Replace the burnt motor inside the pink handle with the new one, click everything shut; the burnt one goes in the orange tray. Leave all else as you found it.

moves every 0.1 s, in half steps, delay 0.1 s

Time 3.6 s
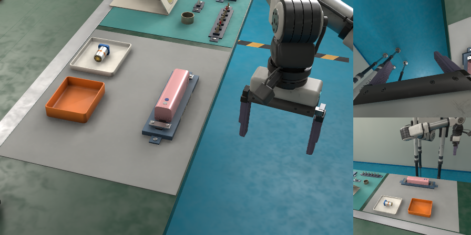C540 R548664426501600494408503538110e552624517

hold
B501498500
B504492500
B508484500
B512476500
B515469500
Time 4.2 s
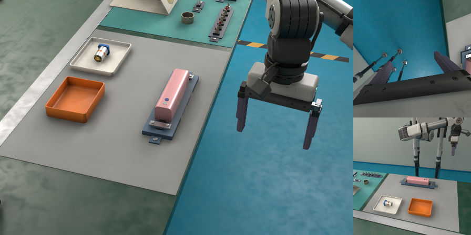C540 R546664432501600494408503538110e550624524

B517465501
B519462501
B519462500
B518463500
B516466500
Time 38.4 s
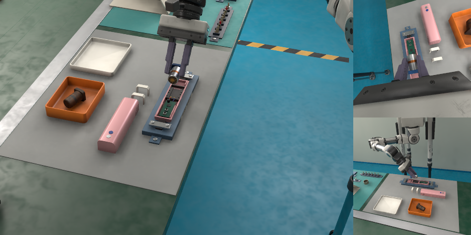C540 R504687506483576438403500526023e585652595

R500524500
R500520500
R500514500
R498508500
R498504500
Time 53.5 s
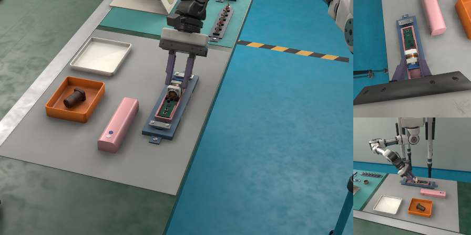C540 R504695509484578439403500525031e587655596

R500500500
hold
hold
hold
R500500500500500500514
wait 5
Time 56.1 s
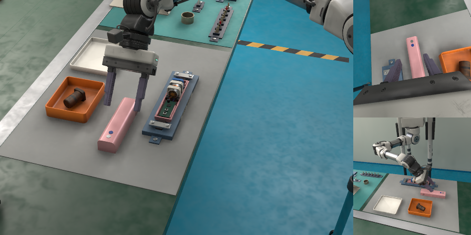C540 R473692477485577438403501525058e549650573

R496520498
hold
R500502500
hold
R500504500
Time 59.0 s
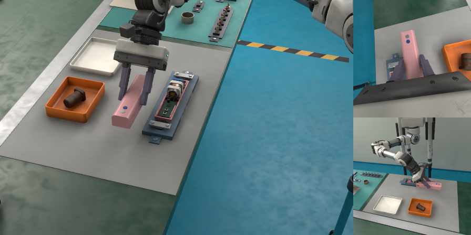C540 R484687486484576438403500525039e560649582

R575486559
R573496557
R565506551
R546518537
R524524520
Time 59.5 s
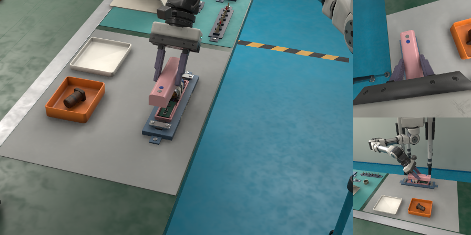C540 R500686499484577438403500525039e576650592

R508518508
hold
R500500500
hold
R500502500
R500514500
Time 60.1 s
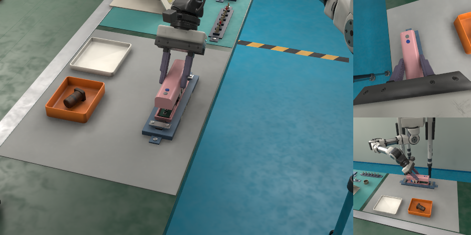C540 R502689500484577438403500525039e580652593

R500526500
R500528500
R500522500
R500518500
R500518500
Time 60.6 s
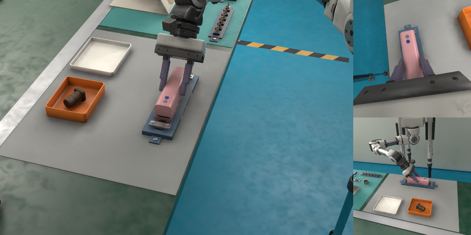C540 R502695500484577438403500525039e581655593

R500518500
R500522500
R500530500
R500534500
R500524500
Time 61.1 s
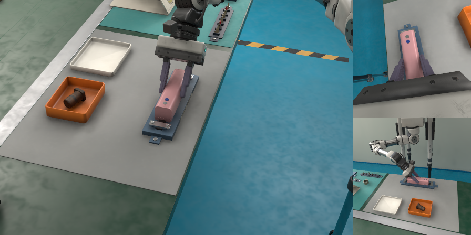C540 R502696500483576437403500525039e581656594

R500512500
R500504500
R500496500
hold
R500494500
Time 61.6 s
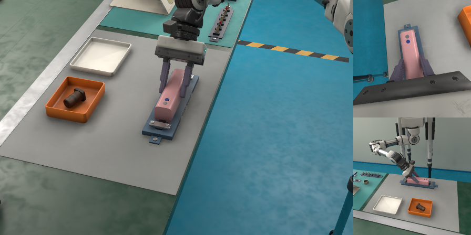C540 R502696500483576437403500525039e581657594

hold
hold
R500500500500500500500
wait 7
R500500500500500500531
hold
hold
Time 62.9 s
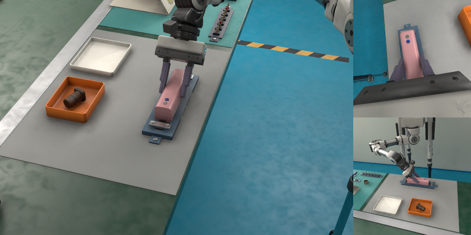C540 R502696500484576437403500525039e581656594

hold
hold
hold
R500496500
R500480500502500498500
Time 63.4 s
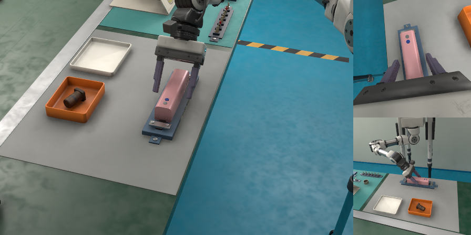C540 R502696500484576437403500525070e581656594

R502460500
R508442506
R520434518
R534436532
R542446539
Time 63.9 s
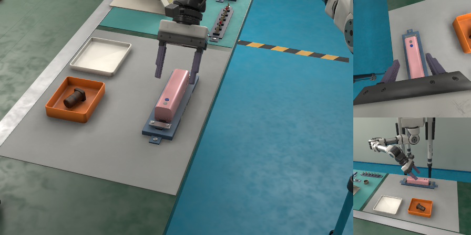C540 R504684502484577438403500525070e583650594

R540458536
R530470528
R516484514
hold
R500500500
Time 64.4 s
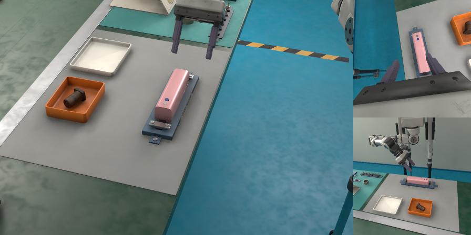C540 R513674510484576438403500525070e594648597

hold
hold
hold
hold
hold
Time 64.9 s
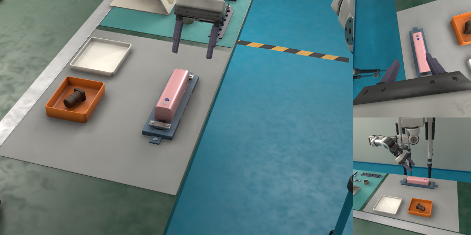C540 R513674510484576438403500525070e594648597

hold
hold
hold
hold
hold
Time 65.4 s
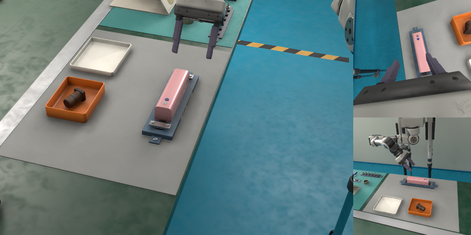C540 R513674510484576438403500525070e594648597

done
